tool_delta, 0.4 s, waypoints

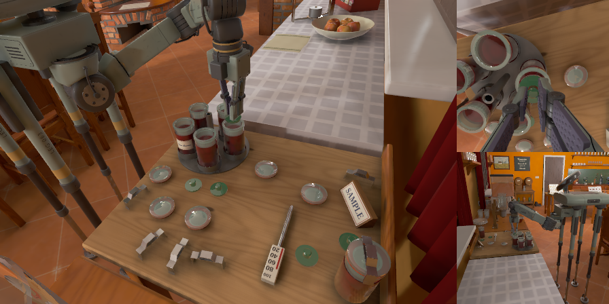R -15 350 567, 0 100 0, 79 0 -61, 14. Base. Camera 504, -5 66 75, 100 7 0

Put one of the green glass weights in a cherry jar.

R498500515500500500495 B500500500
